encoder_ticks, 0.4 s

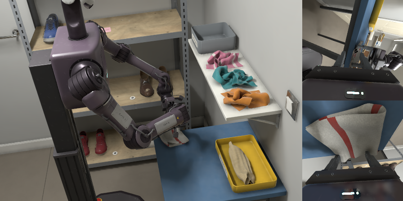R joints 29 7 -54 67 -58 -34 18, 411 104 17, -4 47 -88, -100 0 5, 80. L joints 29 40 -60 49 -53 48 -88, 436 182 18, 12 -93 -36, 18 -34 92, 45. Torso joints 857. Base. Camera 240 -1318 1207, 4 82 -57, 99 -12 -9
2378,2131,1434,2810,1387,1661,2254,80,2373,2505,1363,2611,1444,2600,1052,45,857,0,0,2048

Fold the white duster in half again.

2377,2131,1432,2808,1392,1662,2250,80,2308,2451,1389,2544,1546,2703,987,48,857,0,0,2048
